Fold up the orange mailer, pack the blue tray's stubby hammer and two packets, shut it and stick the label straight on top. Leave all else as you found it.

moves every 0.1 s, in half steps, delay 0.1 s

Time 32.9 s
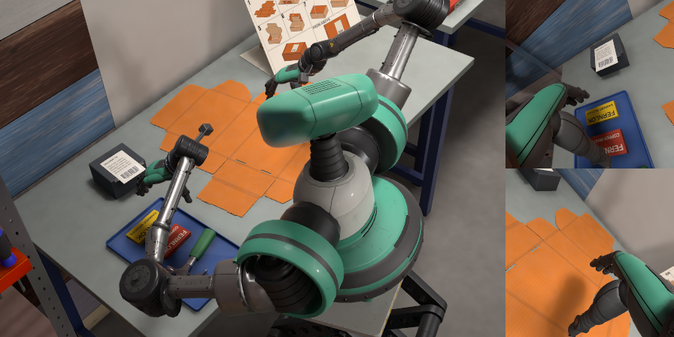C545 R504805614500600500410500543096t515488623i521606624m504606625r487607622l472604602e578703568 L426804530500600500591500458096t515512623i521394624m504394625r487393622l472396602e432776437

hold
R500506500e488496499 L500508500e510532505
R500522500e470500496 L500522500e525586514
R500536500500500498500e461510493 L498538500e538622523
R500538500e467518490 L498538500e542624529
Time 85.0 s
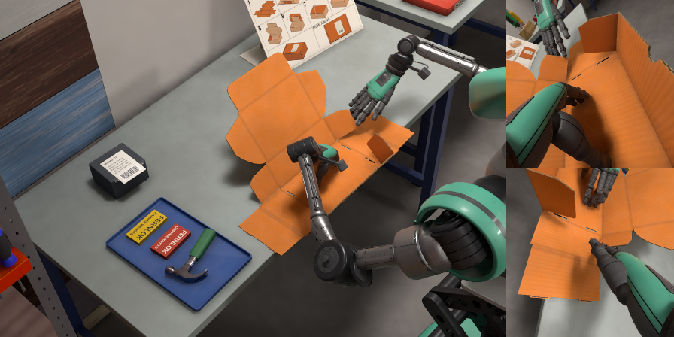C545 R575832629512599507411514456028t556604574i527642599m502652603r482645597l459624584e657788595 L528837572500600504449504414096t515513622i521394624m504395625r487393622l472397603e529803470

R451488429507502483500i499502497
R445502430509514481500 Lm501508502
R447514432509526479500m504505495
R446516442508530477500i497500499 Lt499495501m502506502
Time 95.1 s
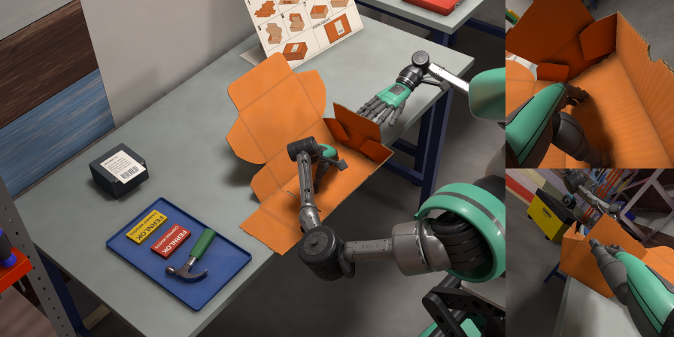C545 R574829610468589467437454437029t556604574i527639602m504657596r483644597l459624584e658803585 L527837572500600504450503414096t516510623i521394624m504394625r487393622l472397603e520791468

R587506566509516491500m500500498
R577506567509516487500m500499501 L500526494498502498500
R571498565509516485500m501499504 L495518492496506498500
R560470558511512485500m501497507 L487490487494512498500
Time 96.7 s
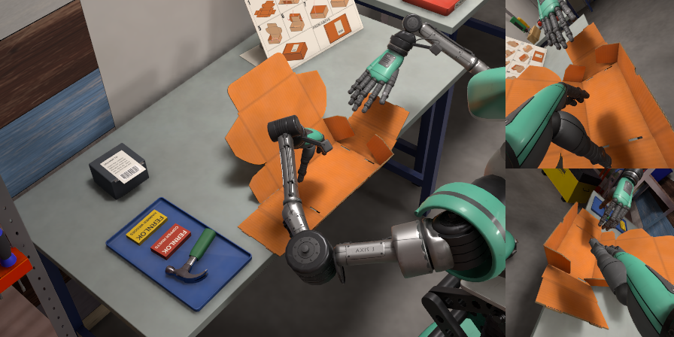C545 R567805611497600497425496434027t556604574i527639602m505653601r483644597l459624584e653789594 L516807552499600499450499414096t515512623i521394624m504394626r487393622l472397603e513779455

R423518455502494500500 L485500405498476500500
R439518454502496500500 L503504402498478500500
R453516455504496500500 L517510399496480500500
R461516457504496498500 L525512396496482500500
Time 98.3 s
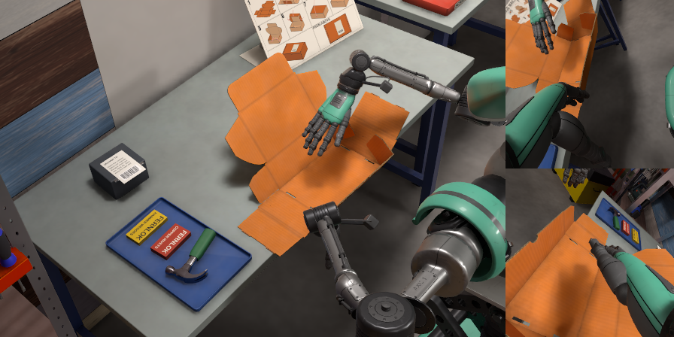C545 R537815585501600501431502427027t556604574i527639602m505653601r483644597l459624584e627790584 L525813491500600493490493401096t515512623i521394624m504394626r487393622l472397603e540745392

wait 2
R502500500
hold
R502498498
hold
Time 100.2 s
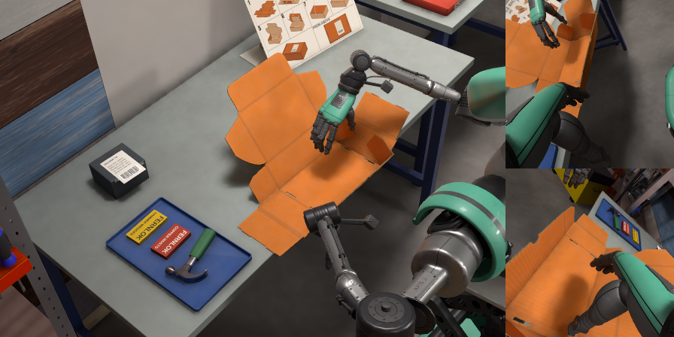C545 R537814585501600501431502427096t515489623i521606624m504607625r487607621l471606601e627790584 L525813491500600493490493401096t515512623i521394624m504394626r487393622l472397603e540745392

Rt500499500 Lt560434481i504473484m500469489r498480491l496492495
Lt543413461i505470477m500459481r497474487l492485488
Lt503417453i504481483m500471484r496473482l490485487
Lt481445468i502490490m500484488l491486485
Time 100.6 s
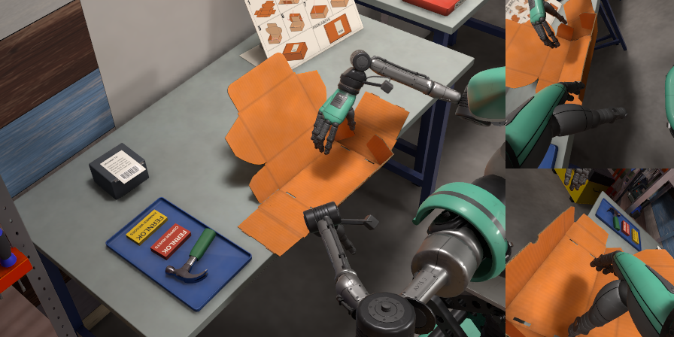C545 R537814585501600501431502427096t515487623i521606624m504607625r487607621l472605602e627790584 L525813491500600493490493401071t577453608i525369610m504364616r485375614l468390599e540745392

Li501495494m500493493r498491491l495492491
Lt488491495r499494494
R500504500 L500502500t493496498i500496495m501498497
R500542498500502500500 L498512496t496498499m501498497l499498497
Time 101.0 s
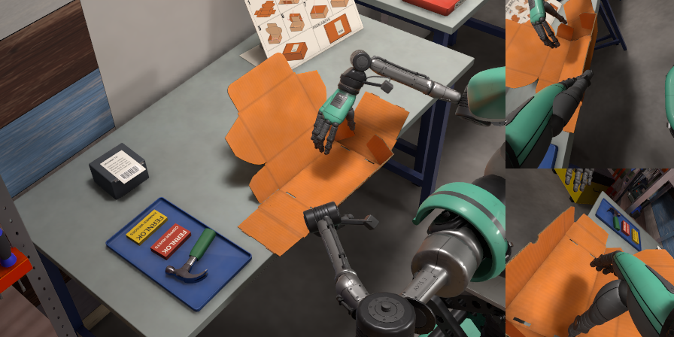C545 R537814585501600501431502427096t515487623i521606624m504607625r487607621l472605602e627790584 L525813491500600493490493401029t559398576i526361603m504347603r482358600l461379588e540745392

R500584494 L498526494500498500500
R501602492500502500500 L501538492504496500500m500499498
R499592492500502500500e513530489 L507544491508496499500
R500578496 L516554493514494499500
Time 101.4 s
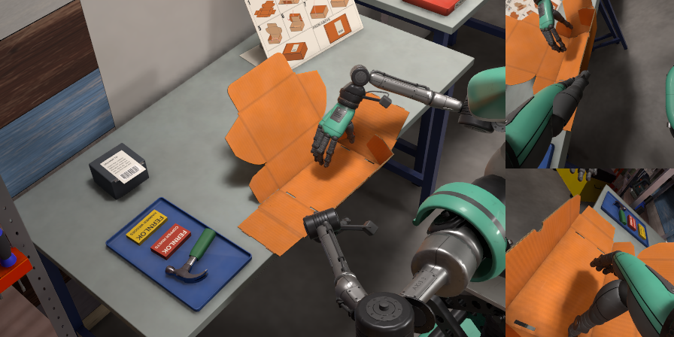C545 R537829584502600501430502428096t515487623i521606624m504607625r487607621l472605602e629796582 L525818490500600494492494401027t555396575i526361602m505348604r482355598l460380588e540745392

R500562500 L522564496518490499500
R500538498 L511574511518484501500
R504532500 L496582532514482501500
R504530502m501496503 L475566546508490499500
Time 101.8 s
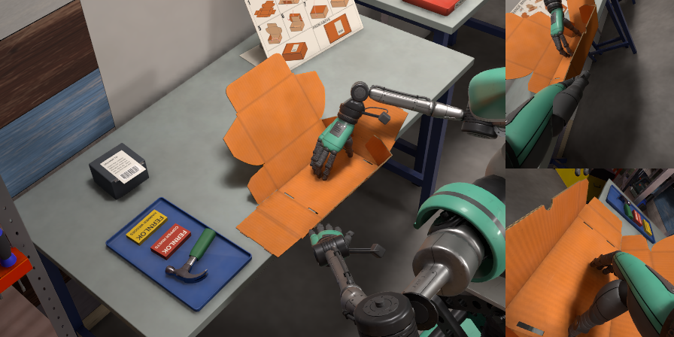C545 R537839583499600500430499429096t515487623i521606624m503610623r487607621l472604602e631799580 L528831491500600505499505400026t555396575i526361602m505350606r482355598l460380589e539744392

Rm501495503 L455538549504500500500
Ri501500500 L439506545498512502500r500499499
Rm500495503 L431482543492522501500
Rt500502501m501494504 L433470545488530501500
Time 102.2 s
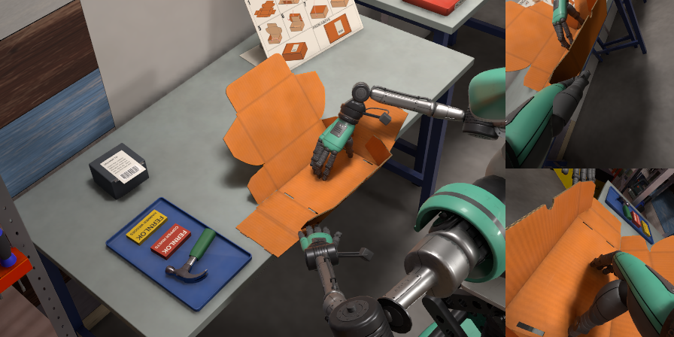C545 R537839583498600499430498429096t515487623i521605624m504609623r487607621l472604602e631799580 L520841500500600508500508400026t555396575i526361602m505350606r483356598l460380589e530757398

Rt501502501 L441470550488534501500
R504530502m501493504 L456470553484536503500
L468470554480534505500
Rm500492504 L476472556480534507500m499496494r500501500e462540583
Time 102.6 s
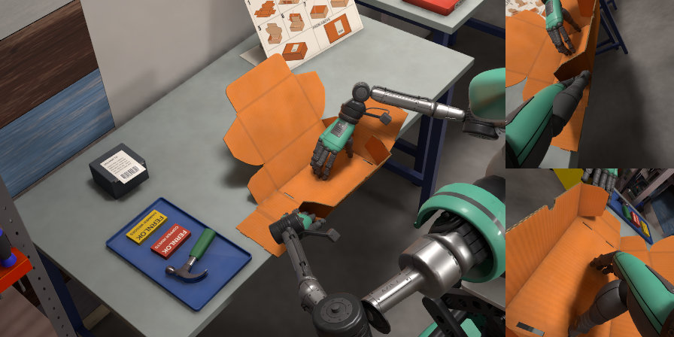C545 R536839583497600499430497429096t515487623i522606624m504609625r487607621l472604602e631799580 L509834509500600499476499403026t555396575i526361602m505351607r482354597l460380588e523768409

Rt500503501 L478476558480534507500m499495493
L483484563481534509500m499495493
Rm500492503 L487496567483534509500m499495492
Rm500491503 L493498567485534511500m499495492
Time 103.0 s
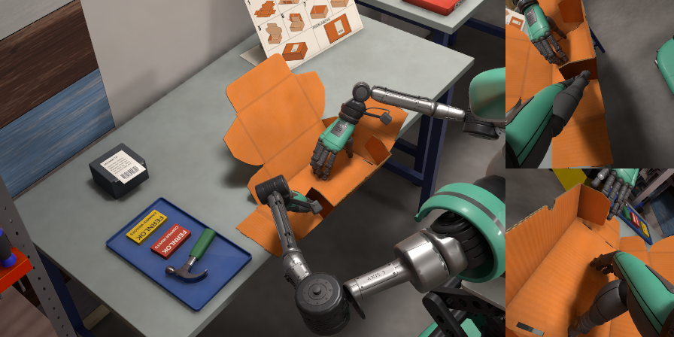C545 R536839583497600499430497429096t515487623i522606624m504608625r487607621l472604602e631799580 L504829520492599485453483413026t555396575i526360602m504350606r483356597l460379588e515776428

Rt500503501 L500498562485532511500m500495492
Rt500504501 L516496555483532513500m500496493
Rm500490502 L532492548481530517500i501496495m501499498
L547494535480524522500
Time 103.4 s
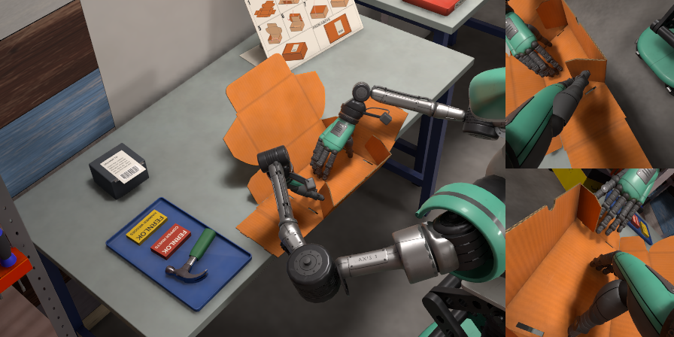C545 R536839583497600499430497429096t515487623i522606624m504608625r487607621l472604602e631799580 L505828532480595477436469430028t555396575i526361602m504347603r483355597l460379588e513779448

L554496520480514524500i501495494m500500499
Rm500489503 L516500505495504508500i501495493m500499499
Rt500505502 L469502492511494487500i501495493m500499499
L446506476518482477500i501496494m500499498l500498497
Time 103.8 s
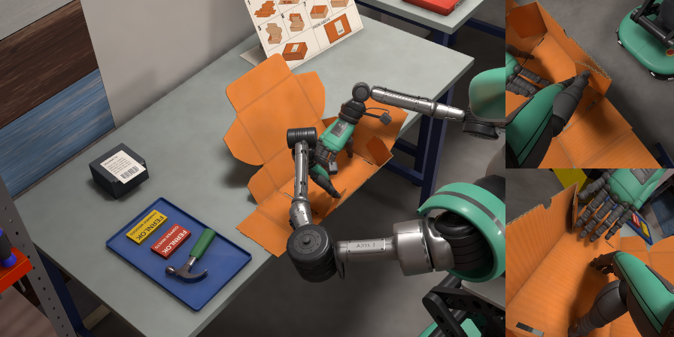C545 R536839583497600499430497429096t515487622i522606624m504608625r487607621l472604602e631799580 L513826537464588470433453442027t555396575i526359600m504349606r483355597l460379588e513778457

Rt500505502m501488503 L453508463520476478500i501496493m500499498e497498432
Rt500506502 L469506454519472485500i501496493m500498497
Rm500488503 L482502449517468487500i501497496
L496502442515466489500
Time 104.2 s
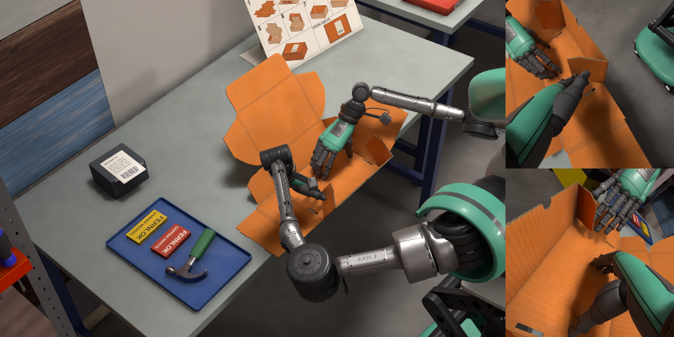C545 R536839583497600499430497429096t515487623i522606624m504608625r487607621l472604602e631799580 L505827530482596479438472426029t555396575i526356597m504348603r483355597l461379588e513778443

Rt500506502 L503502438513466491500
Rm500487504 L497502432510468493500
L479504433506470494500
Rt500507502 L445510464504478496500
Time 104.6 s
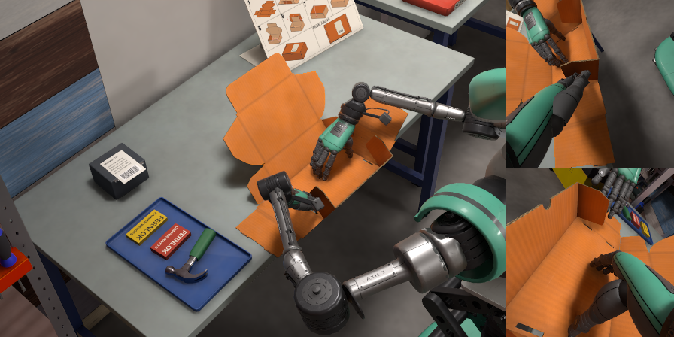C545 R536839583497600499430497429096t515487623i522606624m504608625r487607621l472604602e631799580 L505827517492599486457484411030t555396575i527356596m504347602r483355597l461379588e517774423

Rm501486503 L416516500502486498500
L400520525498492500500
L396520534498494500500
L399522539500492500500
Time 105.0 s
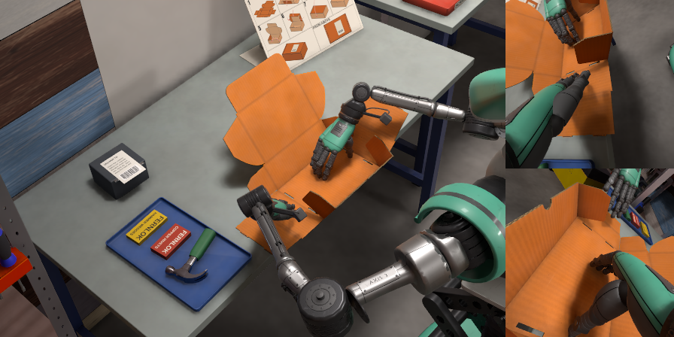C545 R536839583497600499430497429096t515487623i522606624m504608625r487607621l472604602e631799580 L490830514496599487468486406030t555396575i527356596m504347602r483355597l461379588e517775423

Rm500485503 L401524543500492500500e484516589
L408530553498490502500e487512603
L418534564498490502500e492508615
Rt500507502 L461532571
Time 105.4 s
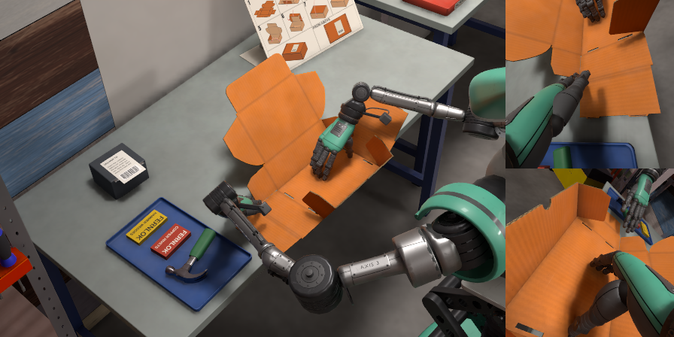C545 R536839583497600499430497429096t515487623i522606624m504607625r487607621l472604602e631799580 L470834522497599487474487404030t555396575i527356596m504347602r482355597l461379588e514779442

Rm501485503 L505518572500502502500
L537498539500510504500
L552478498500516502500i500500499
Rt500508502m500484503 L561466480500522500500i501500500
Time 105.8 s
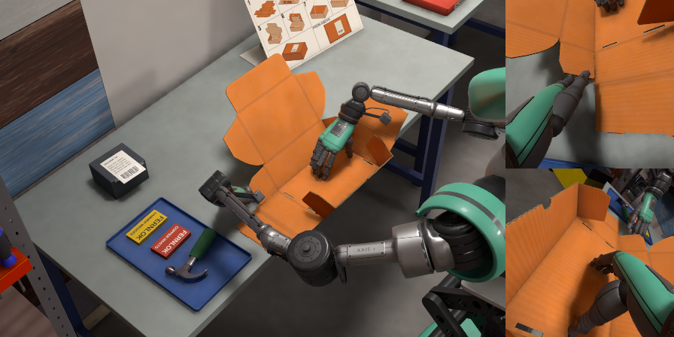C545 R536839583497600499430497429096t515487623i522606624m504607625r487607621l472604602e631799580 L468837534497599487474486404030t555396575i527356596m504347602r482355597l461379588e514781455

L567462487500524500500i501500500
L571466505500522500500
L575474517498516498500i501499498
L571480535492508501500
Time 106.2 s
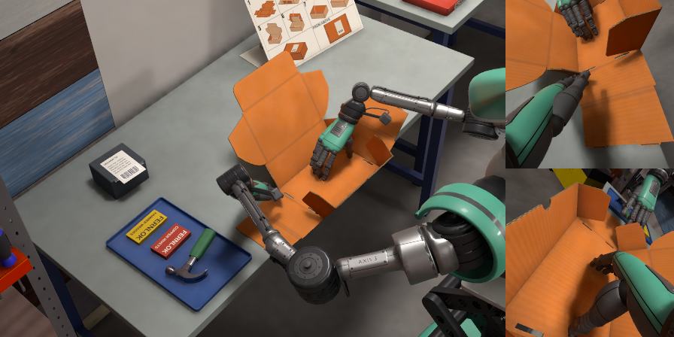C545 R536839583497600499430497429096t515488623i522606624m504607625r487607621l472604602e631799580 L482830531493599488460486410029t555396575i526357598m504347602r482355597l461379588e513779445

Rt500508502 L562488552484500505500i501498496e497490538
L562500558480488507500
Rt500508502m501484503 L564512554480476507500i500497496
L556518554480470505500i500497496m501498498
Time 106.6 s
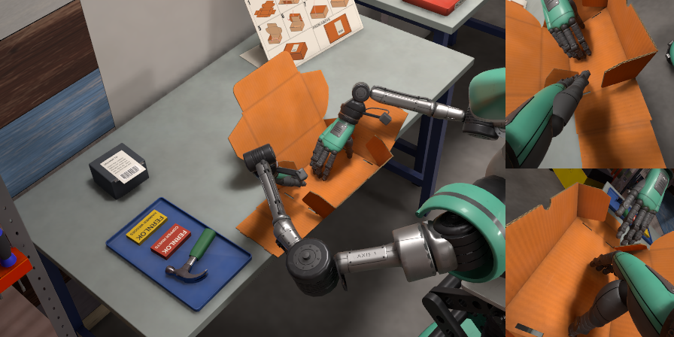C545 R536839583497600499430497429096t515488623i522606624m504607625r487607621l472604602e631799580 L497827539490597478461476411029t555396575i527358599m504348603r482355597l461379588e513778450

Rt500508502 L538514551480472505500i500498498m500499499
L505504518494492502500i500497496
Rt500507501m501483502 L472496474512516497500i500498497m500501501
R506532502t500506501 L442488452522530492500r499500501
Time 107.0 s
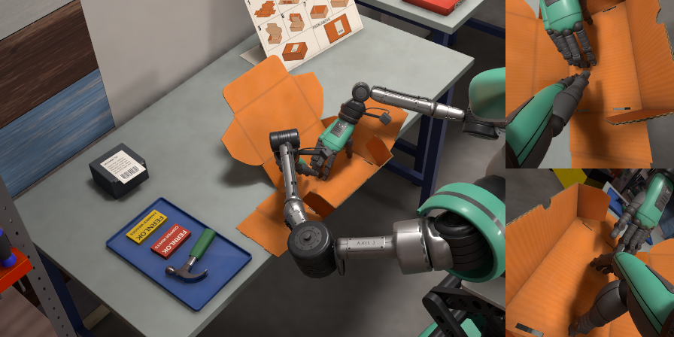C545 R536839583497600499430497429096t515489623i522606624m504607625r487607621l472604602e631799580 L505829547491594466476465409030t555396575i527356597m504346601r483356597l461379588e514779460

Rt500505500 L424484451521532490500i500501501
Rt500504501 L418488450517520491500
Rt500503500m501484503 L420496444515506491500r501500500e499492454
L444494452515496491500r500500499
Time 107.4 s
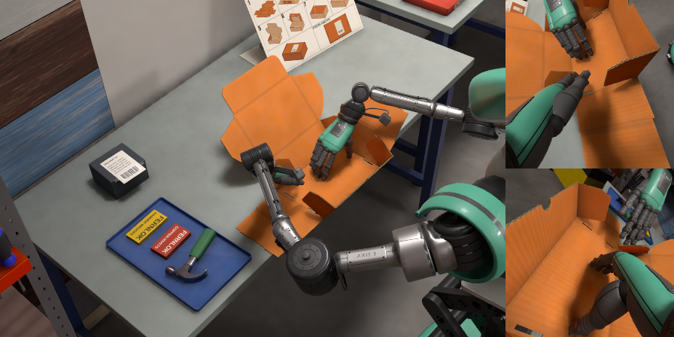C545 R536839583497600499430498429096t515489623i522606624m504606625r487607621l472604602e631799580 L492826537491598482457480412030t555396575i527356596m505347602r482355598l461379587e513779449

Rt500504501 L473488466519494491500
L499490480525494488500
L511496485531494486500
L520500495531494482500
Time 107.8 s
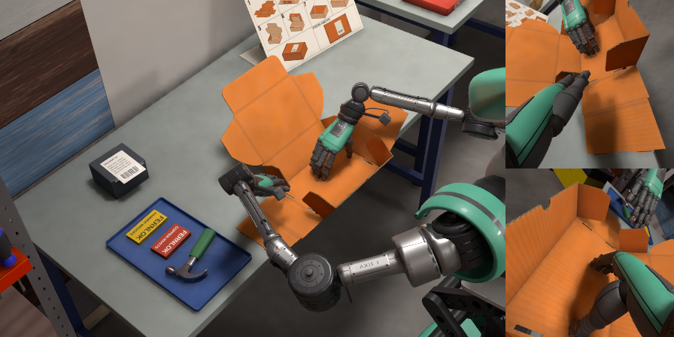C545 R536839583497600499430497429096t515489622i522606624m504606625r487607621l472604602e631799580 L485823529499600498459497409030t555396575i527357597m505347602r482356597l461379587e514778438

Rm500484504 L523502506531494480500
L526504532524494474500
L528506556518492469500
Rm501484503 L530506578512490465500l500500499
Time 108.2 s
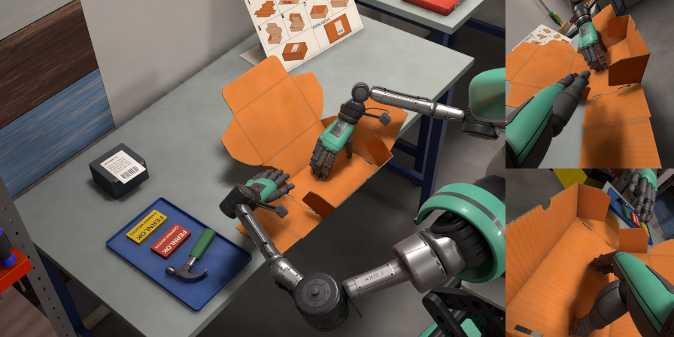C545 R536839583497600499430497429096t515489623i522606624m504606625r487607621l472604602e631799580 L491823531513597519465523409030t555396575i527357597m505347602r482355597l461378587e516781431

L532510586509490463500e500530562
L533510590509490463500l499498498e503530566
Rm501485503 L532510586510490465500e507530564
L520506559506494475500
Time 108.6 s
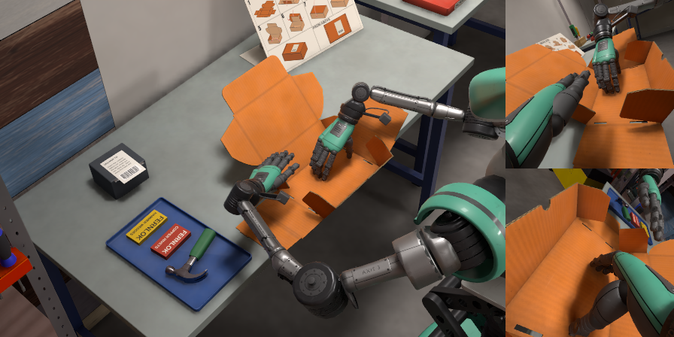C545 R536839583497600499430497429096t515489623i522606624m504606626r487607621l472604602e631799580 L499824548536589529479538410030t555396575i527357597m505347602r482355597l461380589e517788443

hold
Rt501503500 L498502504
hold
hold
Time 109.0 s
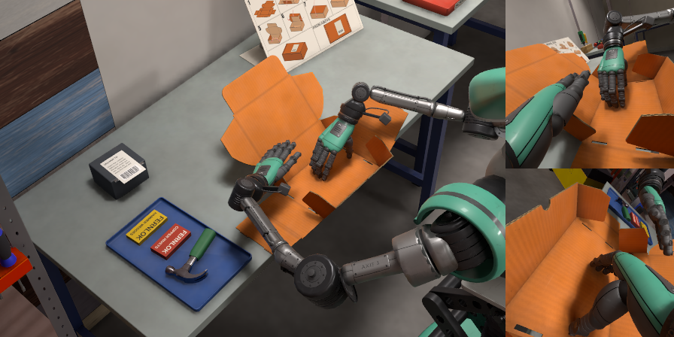C545 R536839583497600499430497429096t515489623i522606624m504606626r487607621l472604602e631799580 L502824556545584532485542411030t555396575i527357597m505347602r482355597l460378586e518791449

Rt501504501m500485502
L496504504
hold
hold
hold
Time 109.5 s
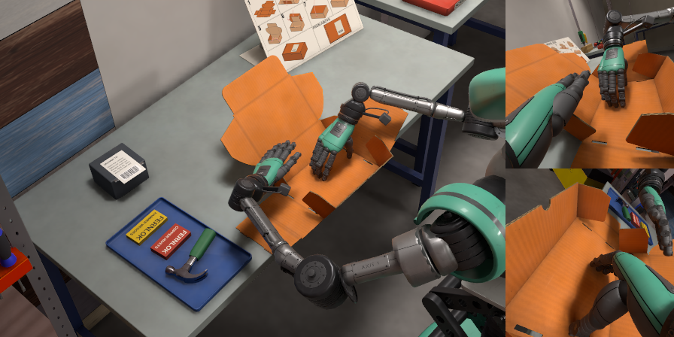C545 R536839583497600499430497429096t515489622i522606624m504606625r487607621l472604602e631799580 L502824556544584532485542411030t555396575i527357597m505347602r482355597l460378586e518791449

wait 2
Rt501504501
Rm501486503 Lt508505498
hold
Lt510506498
Lt516510498
Lt519512497
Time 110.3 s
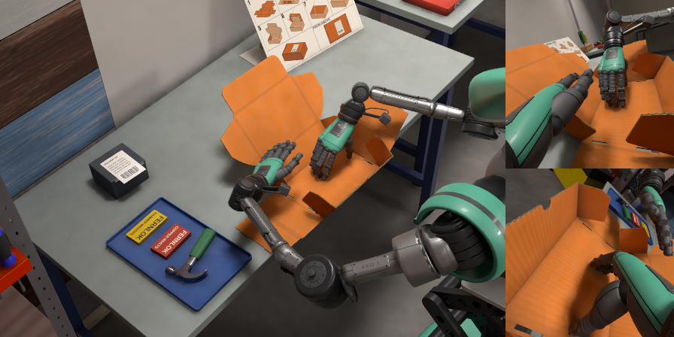C545 R536839583497600499430497429096t515489622i522606624m504606625r487607621l472604602e631799580 L502824556544584532485542411034t562401573i527357597m505347602r482355597l460378586e518791449

Lt520513496
Lt520515495
Lt519516494
Lt517517494
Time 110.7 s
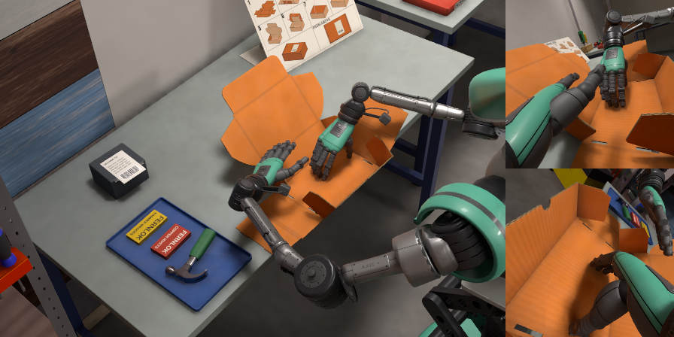C545 R536839583497600499430497429096t515489622i522606624m504606625r487607621l472604602e631799580 L502824556544584532485542411048t585415569i527357597m505347602r482355597l460378586e518791449

Lt514517494
Lt510514495
hold
Rm501486503
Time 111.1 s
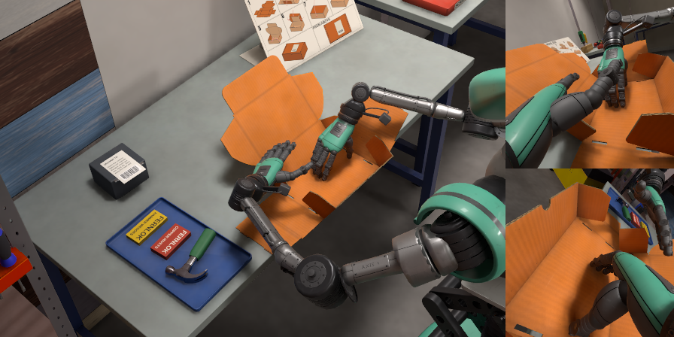C545 R536839583497600499430497429096t515489622i522606624m504606625r487607621l472604602e631799580 L502824556544584532485542411068t604435562i527357597m505347602r482355597l460378586e518791449

L498508500498500498500
L507520487493500492500t501501499
L516530477491498491500
L520526474496498496500
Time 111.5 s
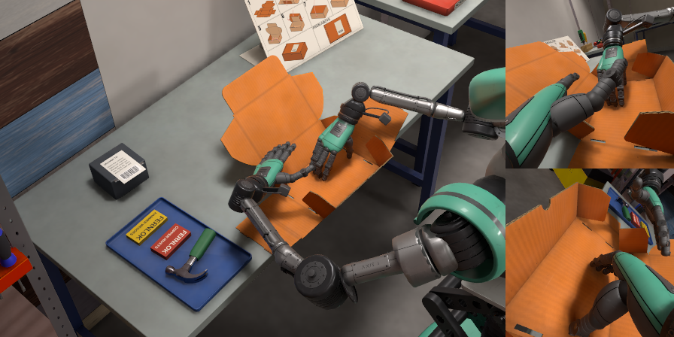C545 R536839583497600499430497429096t515490622i522606624m504606625r487607621l472604602e631799580 L503825555546583531486541410073t607439560i527357597m505347602r482355597l460378586e518791448

L524516476502500502500
L526516476506502506500
L528520476507502508500l500501501
L526526478507500510500
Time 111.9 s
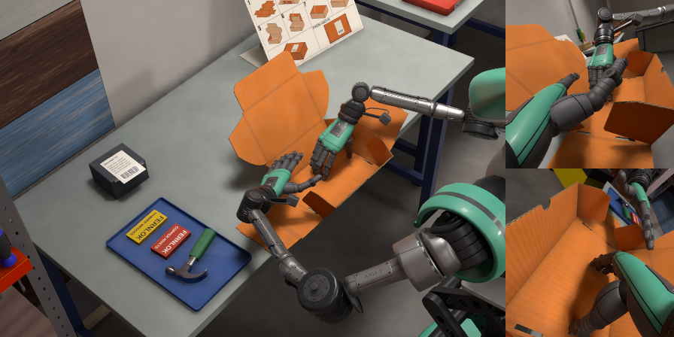C545 R536839583497600499430497429096t515490622i522606624m504606625r487607621l472604602e631799580 L508829549545583532486542410073t607440559i527357597m505347602r482355597l460376584e519793440

L525530480509500509500
L519536483511500511500
L511536489511500513500
L502534500513502515500e511512487
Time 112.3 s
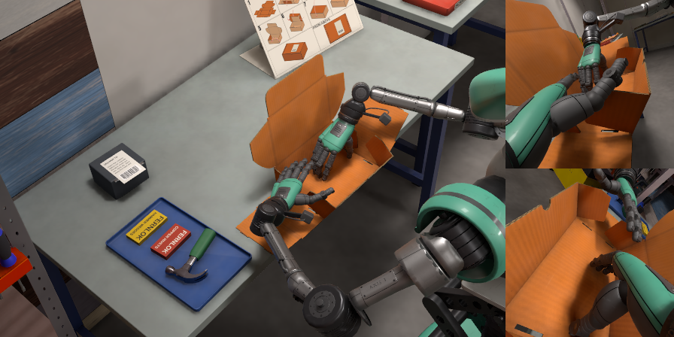C545 R536839583497600499430497429096t515490622i522606624m504606625r487607621l472604602e631799580 L513833545537584539482548414073t607440559i527357597m505347602r482355597l462376585e522794431

L494530506513502513500
L494522506507500508500
Rt502503501 Lt507511495
Lt507512495
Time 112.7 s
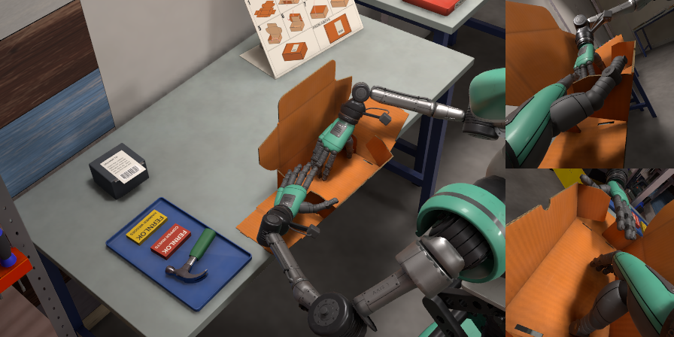C545 R536839583497600499430497429096t515490622i522606624m504606625r487607621l472604602e631799580 L513836545529583548477554419072t608438556i527357597m505347602r482355597l462376585e524796429

Lt507512494
Lt506512493
L496512502t501499499
Lt497492501
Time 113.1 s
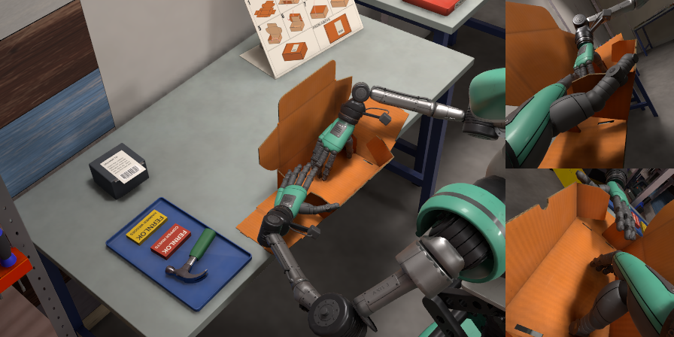C545 R536839583497600499430497429096t515490623i522606624m504606625r487607621l472604602e631799580 L513836545528583548476554419085t616452550i527357597m505347602r482355597l462376584e524796429

Lt495490506
Lt495493507
Lt497496505
Lt500499499
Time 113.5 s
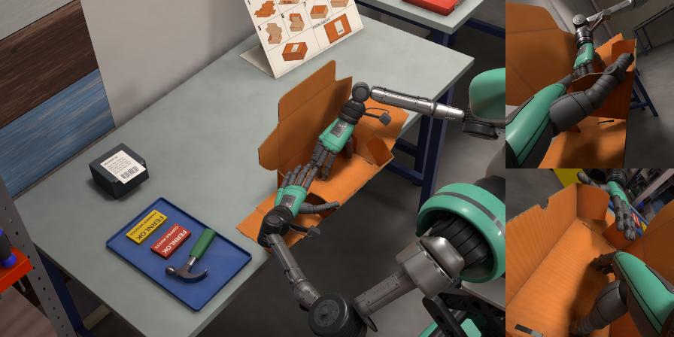C545 R536839583497600499430497429096t515490623i522606624m504606625r487607621l472604602e631799580 L513837545527583548476554419078t613445553i527357597m505347602r482355597l462376584e524796429

Lt503505497
hold
Lt502503497
hold
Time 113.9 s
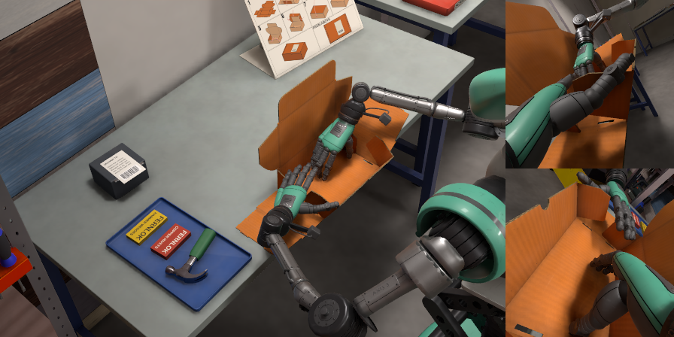C545 R536839583497600499430497429096t515490623i522606624m504606625r487607621l472604602e631799580 L513837545528583548476554419080t614447552i527357597m505347602r482355597l462376584e524796429

Lt500500501
Lt500501502
Lt484478514l498503503
Rm501486502 Lt461458519
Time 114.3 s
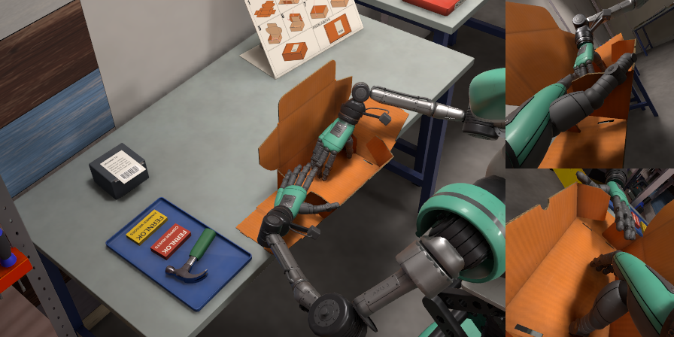C545 R536839583497600499430497429096t515490623i522606624m504606625r487607621l472604602e631799580 L513837545528583548476554419081t614448552i527357597m505347602r482355597l462376584e524796429

Lt442451520
Lt443464515l497501499
Rt502503501m501488503 Lt456480508l497500498
Lt474492503l497500498
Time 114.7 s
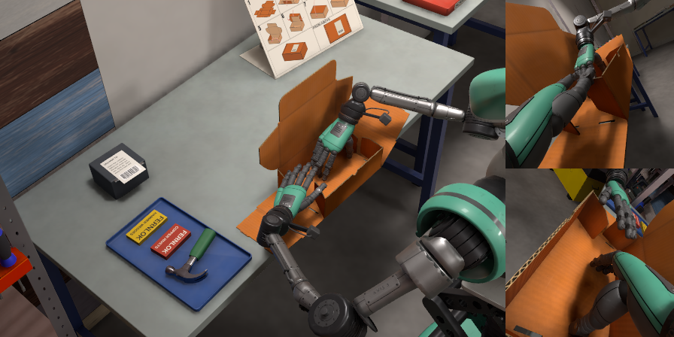C545 R536839583497600499430497429096t515489623i522606624m504605625r487607621l472604602e631799580 L512836544528583548476555420031t558398575i527357597m505347602r482355597l461377586e524796429

Lt485497502l497500498
Lt489499502l497501498
Lt496500502
Rm502489503 L498512506t496500502
